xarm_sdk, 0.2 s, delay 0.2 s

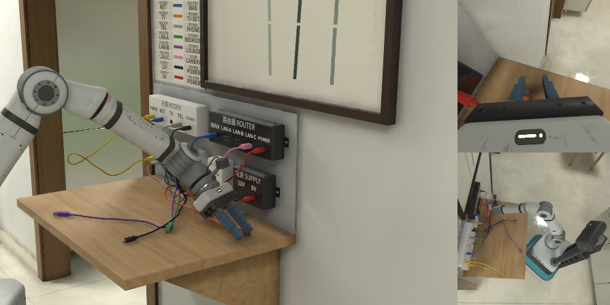R 699 179 23, 66 -34 -67, -46 -89 0, 36. Base. Camera 754 -1305 564, -6 97 -23, 100 6 0
arm.set_servo_cartesian([698.6, 179.1, 22.5, -179.8, -47.9, -27.7])
arm.set_gripper_position(276)
base.move(0.0, 0.0, 0.0)

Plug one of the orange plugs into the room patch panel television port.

arm.set_servo_cartesian([685.3, 197.2, 21.8, -179.8, -47.9, -27.6])
